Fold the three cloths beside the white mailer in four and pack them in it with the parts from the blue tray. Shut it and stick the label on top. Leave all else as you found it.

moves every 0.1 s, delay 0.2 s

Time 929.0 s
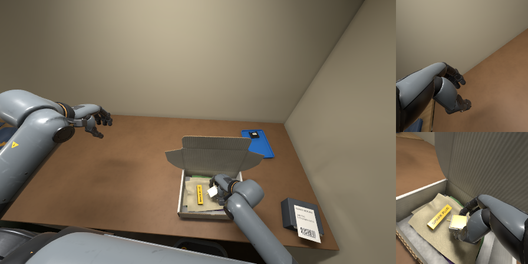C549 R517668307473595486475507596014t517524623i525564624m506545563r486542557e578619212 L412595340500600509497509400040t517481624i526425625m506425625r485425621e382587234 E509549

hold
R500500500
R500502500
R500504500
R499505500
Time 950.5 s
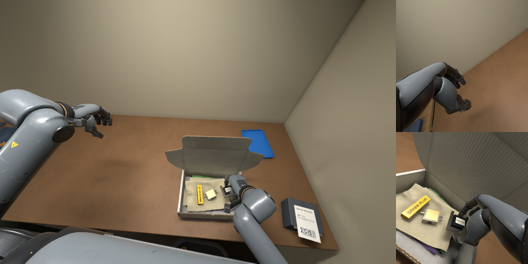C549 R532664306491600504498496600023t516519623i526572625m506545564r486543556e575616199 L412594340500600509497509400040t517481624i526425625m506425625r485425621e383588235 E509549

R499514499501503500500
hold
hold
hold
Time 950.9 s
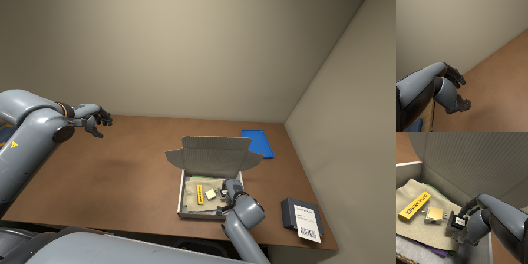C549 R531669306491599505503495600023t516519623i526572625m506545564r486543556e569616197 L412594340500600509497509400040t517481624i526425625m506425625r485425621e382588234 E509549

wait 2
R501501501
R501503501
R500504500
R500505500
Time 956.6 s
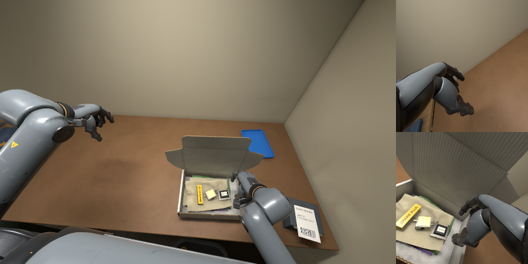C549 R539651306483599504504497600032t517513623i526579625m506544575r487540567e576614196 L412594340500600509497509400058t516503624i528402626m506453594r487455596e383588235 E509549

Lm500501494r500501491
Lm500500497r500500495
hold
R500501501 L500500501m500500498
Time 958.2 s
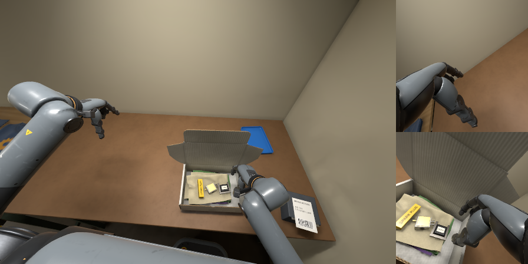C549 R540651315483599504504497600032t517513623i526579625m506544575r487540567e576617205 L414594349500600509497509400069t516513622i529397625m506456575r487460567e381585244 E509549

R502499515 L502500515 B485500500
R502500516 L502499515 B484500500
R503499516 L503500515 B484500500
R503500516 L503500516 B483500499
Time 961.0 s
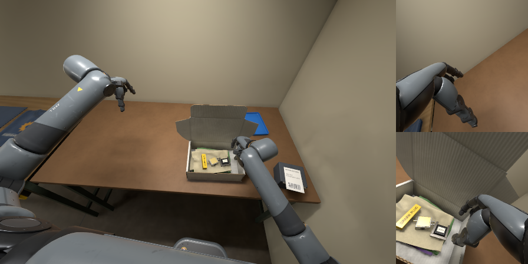C549 R545651351483598504503497600032t517513623i526579625m506544575r487540567e577620239 L419594385500600509497509400069t516513622i529397625m506456575r487460567e385578277 E509549

hold
R508498499500500501500 L505506498500500498500t501499500i500501500
R518497498499500503500 L512513497499500496500t500493502i499506501
R529495498499499505500 L519522496498500493500t500489502i499510500
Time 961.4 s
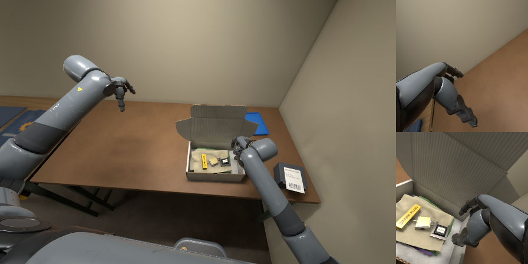C549 R546651350482598504503497600032t517513623i526579625m506544575r487540567e578620239 L419595384501600509497509400068t517512622i529399625m506456575r487460567e385579276 E509549

R536493498499499506500 L524527496498500491500t500485501i499508499
R539492498499500507500 L527530495498500490500t500488500
R538491499499500507500 L527530494498501490500t500491500i499506499
R540491503499499508500 L526531494498501490500t500491500i499509500
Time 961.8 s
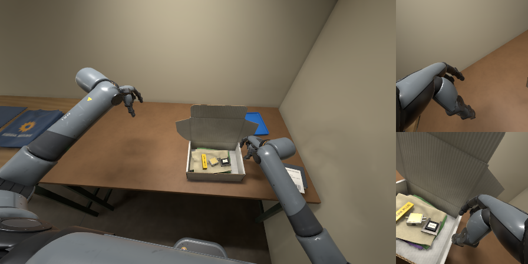C549 R562648349472596502503499600032t517513623i526579625m506544575r487540567e585617237 L431608382515599506498506400045t517496624i527411625m506456575r487460567e388586275 E509549

R542490508500499509500 L525531495498500490500t500496500i500504500
R540490514500500509500 L526531495498500490500t500501500
R535491518500501509500 L527531495498500490500t500498500i500503500
R523493522500500507500 L526531495498500491500t500498500
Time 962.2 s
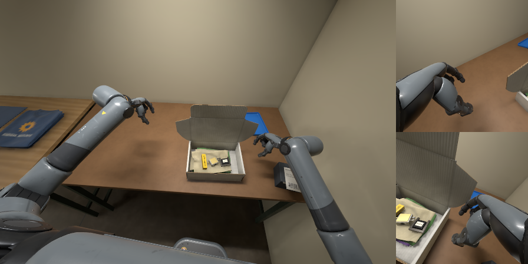C549 R577644353462592501502500600032t517513623i526579625m506544575r487540567e593613240 L441620380528596503498504400038t517491624i527417625m506456575r487460567e393594273 E509549

R511494525500500505500 L526531495498500492500
R503496530 L525530495499500493500t500501500
R501497533 L525530494499500493500t500494499i499507499m500500499r500500499
R500498530 L520525495499500494500t500500499i500500499m500500501r500500501
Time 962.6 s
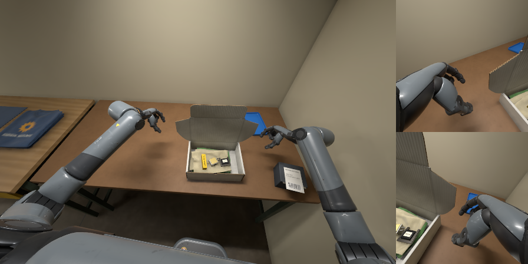C549 R583641366454589501502500600032t517513623i526579625m506544575r487540567e594609251 L454634378541591500498501400034t517489624i527420625m506456575r487460567e399601270 E509549

R500499523 L515517497499500496500t500498500i500501500m500500501r500500501
R500499512 L508508498500500498500t500501500i501496500
hold
Li500498500
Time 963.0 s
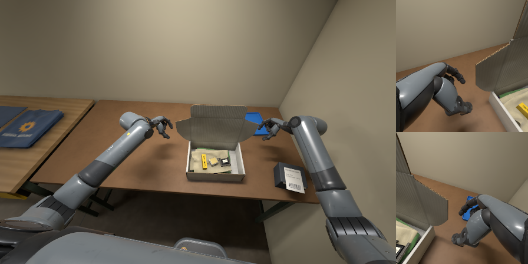C549 R583641374454589501502500600032t517513623i526579625m506544575r487540567e593605261 L460641377545589499498500400032t517487623i526421625m506456575r487460567e403605269 E509549

R500500499
L500500500
hold
hold
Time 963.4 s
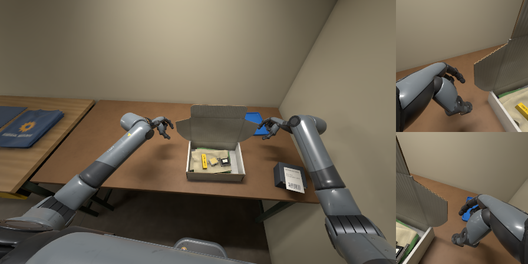C549 R583641374455589501502500600032t517513623i526579625m506544575r487540567e593605261 L460641377545589499498500400033t517487623i527420625m506456575r487460567e403606269 E509549

hold
hold
R496500499
R491501500
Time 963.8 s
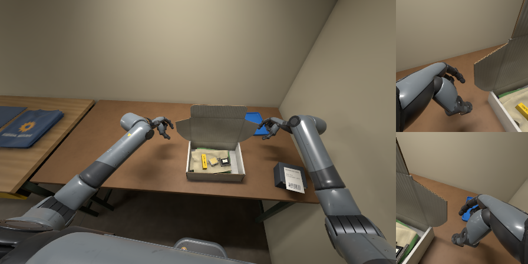C549 R583641374455589501502500600032t517513623i526579625m506544575r487540567e593606261 L460641377545589499498500400033t517487623i527420625m506456575r487460567e403606269 E509549

R486502500
R483502499
R484502498
R485501498
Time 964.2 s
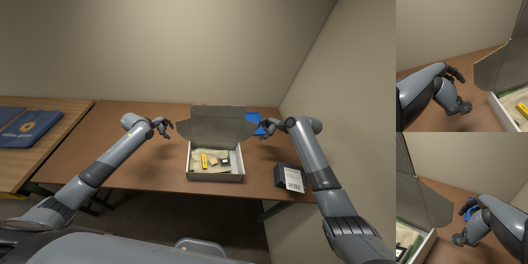C549 R578642373455589501503500600032t517513623i526579625m506544575r487540567e591607260 L460641377545589499498500400033t517487623i527420625m506456575r487460567e403606269 E509549

R489500498
R491501497
R494501496
R497501494
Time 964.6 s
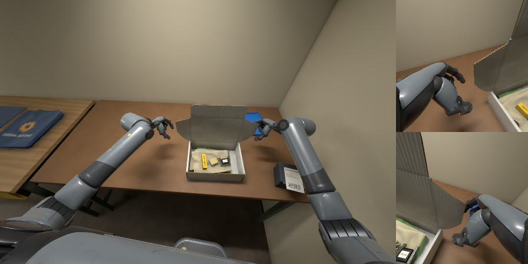C549 R573642373455589501503500600032t517513623i526579625m506544575r487540567e590609259 L460641377545589499498500400033t517487623i527420625m506456575r487460567e403606269 E509549

R499500491
R499499488500501500500
R499500487500503500500
R499500487500504500500
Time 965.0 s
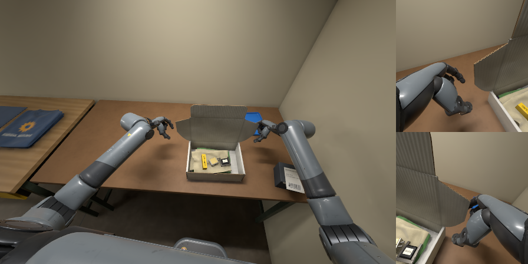C549 R572642369455589501503500600032t517513623i526579625m506544575r487540567e590610255 L460641377545589499498500400033t517487623i527420625m506456575r487460567e403606269 E509549

R498500487500504500500i500499500
R497500487500504500500
R496500488500504500500
R495500488500504500500i500498500
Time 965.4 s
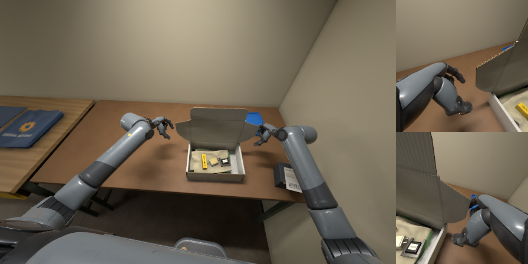C549 R571642363455589504509500600032t517513623i527581625m506544575r487540567e589613248 L460641377545589499498500400033t517487623i527420625m506456575r487460567e403606269 E509549

R495500490500503500500i500497500
R496500493500503500500
hold
hold
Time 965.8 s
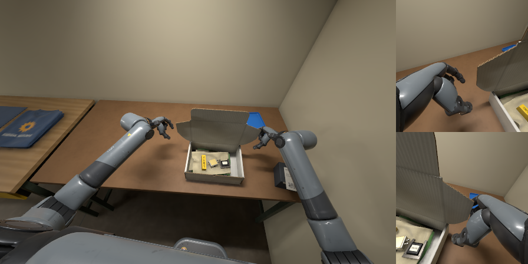C549 R569642360456589507515499599032t517513623i527579625m506544575r487540567e587615244 L460641377545589499498500400033t517487623i527420625m506456575r487460567e403606269 E509549

R499500500
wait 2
R500498501500500502500m500500501 L502498501500500498500
R500496503501501503500 L506496501500499497500
R501493505502503504500 L509494502500497496500
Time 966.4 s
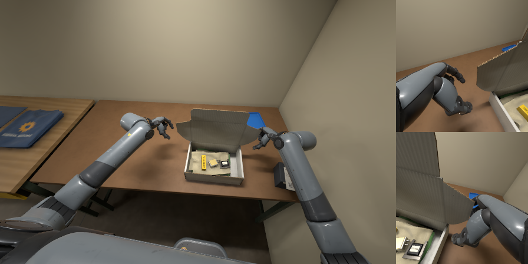C549 R569642360455589507515500599032t517513623i526579625m506544575r487540567e587615244 L460641377545589499498500400033t517487623i527420625m506456575r487460567e403606269 E509549

R502491505502504505500 L512492502501496495500
R502490506502503506500i500500501 L513491502501496494500
R502490506502503506500i500501500 L514491501501497494500
R502490507502504506500 L513491502501497494500
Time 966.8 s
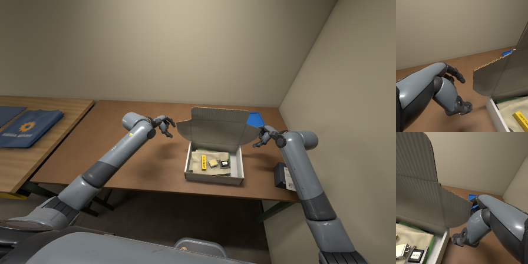C549 R569638362449585512520498598031t517513623i526578625m506544575r487540567e586616244 L465637378552585502503501400033t517487623i527420625m506456575r487460567e406608269 E509549

R501490507502504506500 L513492502501496493500
R502490507502504506500 L513492503501496493500
R502490506502504506500 L513492502501497494500
R501492505502503505500 L511492502501497495500
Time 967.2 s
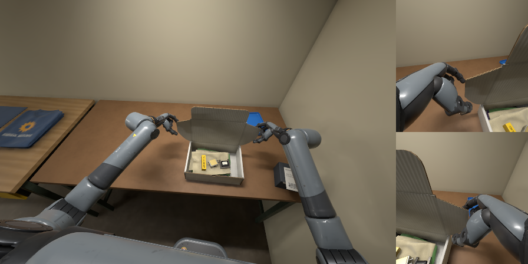C549 R570634365443580517525498597031t517513623i526579625m506544575r487540567e585616246 L471634379559580506508502400033t517487623i527420625m506456575r487460567e410611268 E509549

R501495503502502503500 L508495501501498497500
R501498502501501502500 L504497500500499498500
L501499500
hold
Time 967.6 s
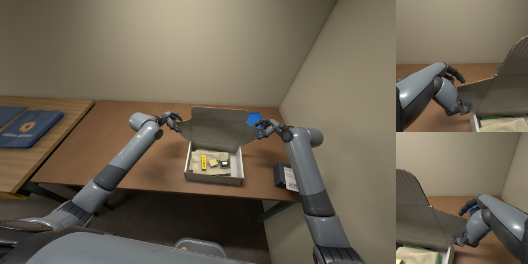C549 R570631367439576521529497596031t517513623i526579625m506544575r487540567e584616246 L475631380564576509511502401033t517487623i527420625m506456575r487460567e412612268 E509549

hold
hold
R500500499t500505500i500495500 Lt500495500i500505500
hold
Rt500505500i500495500 Lt500495500i500505500
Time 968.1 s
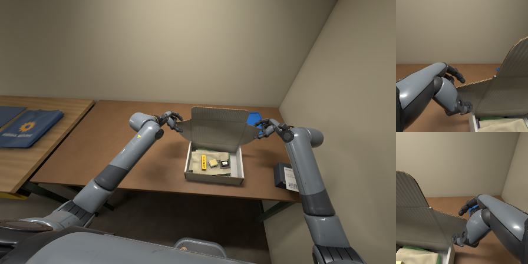C549 R570631367438576521529497596030t517514624i526578625m506544575r487540567e584616246 L475631380564576509511502401031t517486623i526421625m506456575r487460567e412612268 E509549

Rt500504500i500495500 Lt500496500i500505500
Rt500504500i500495500 Lt500497500i500504500
Rt500504500i500495500 Lt500497500i500504500
Rt500504500i500495500 Lt500497500i500504500
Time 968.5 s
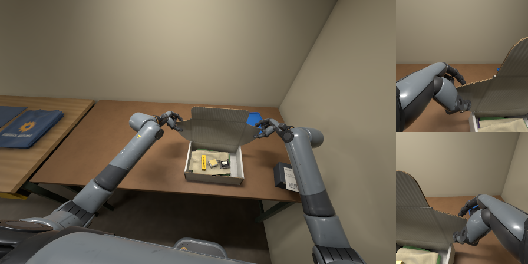C549 R570631367438576521529497596020t517521624i526570625m506544575r487540567e584616246 L475631380564576509511502401022t517480623i526428625m506456575r487460567e412612268 E509549

Rt500504500i500495500 Lt500497500i500504500
Rt500504500i500495500 Lt500496500i500504500
Rt500504500i500495500 Lt500496500i500504500
Rt500504500i500495500 Lt500496500i500504500
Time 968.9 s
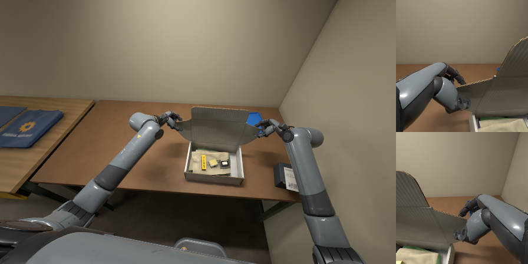C549 R570631367438576521529497596013t517525624i525565625m506544575r487540567e584616246 L475631380564576509511502401016t517477623i525432625m506456575r487460567e412612268 E509549

Rt500504500i500495500 Lt500496500i500504500
Rt500504500i500495500 Lt500496500i500504500
Rt500505500i500495500 Lt500496500i500505500
Rt500505500i500494500 Lt500496500i500505500
